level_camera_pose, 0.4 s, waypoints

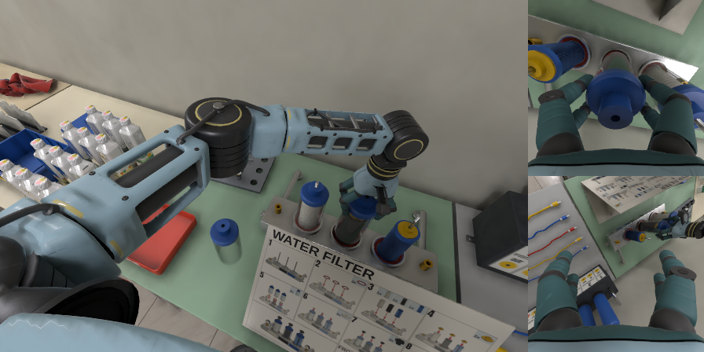R 528 253 31, -37 88 30, -59 -48 65, 112, tips 19 -66 131, 19 66 131, -19 66 131, -19 -66 131. L 232 498 323, 0 100 0, -99 0 17, 56, tips 19 36 131, 19 -36 131, -19 -36 131, -19 35 131. Base. Head 25 50. Camera 1507, 0 76 64, 100 0 0
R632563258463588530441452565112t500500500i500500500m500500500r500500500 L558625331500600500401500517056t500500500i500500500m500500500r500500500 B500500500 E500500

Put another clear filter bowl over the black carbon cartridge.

L558630331500600500401500517041t500481496i502532491m502533490r502468490 E499500
